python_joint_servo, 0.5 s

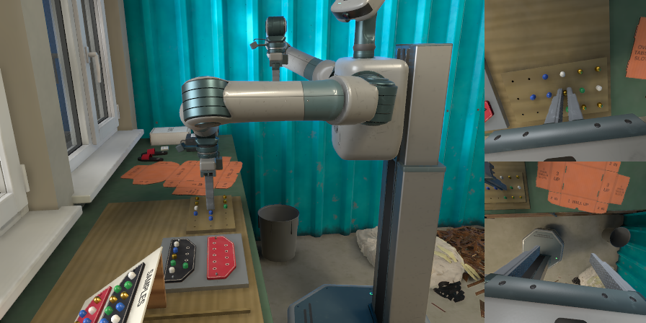R joints 111 57 -67 142 -50 104 -88, 324 -262 336, 0 0 -100, 0 -100 0, 128. L joints 96 28 -113 112 87 -69 94, 532 104 37, 0 0 -100, 17 -98 0, 11. Torso joints 635. Base. Camera 300 1240 537, 10 -95 -29, -99 -10 -3
right.servo_j([1.932, 0.997, -1.170, 2.472, -0.878, 1.820, -1.535])
right.gripper.move(0.128)
left.servo_j([1.674, 0.487, -1.971, 1.958, 1.521, -1.211, 1.635])
left.gripper.move(0.011)
torso.move(0.635)
base.move(0.000, 0.000, 0.000)

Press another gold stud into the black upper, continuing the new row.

right.servo_j([1.930, 0.997, -1.171, 2.475, -0.881, 1.818, -1.534])
left.servo_j([1.755, 0.631, -1.974, 2.021, 1.578, -1.242, 1.534])
left.gripper.move(0.000)
torso.move(0.636)
